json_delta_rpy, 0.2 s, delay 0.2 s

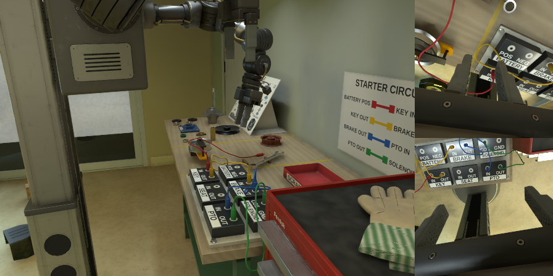R 344 -177 420, 0 0 -100, 0 -100 0, 110. L 480 143 173, -30 -3 -95, 9 -100 0, 34. Base. Camera 54 -879 454, 27 92 -29, 96 -29 -3

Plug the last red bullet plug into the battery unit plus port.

{"left": {"position": {"x": 25.9, "y": 19.5, "z": -17.9}, "rotation": {"roll": 0.8, "pitch": -8.1, "yaw": 0.2}}}
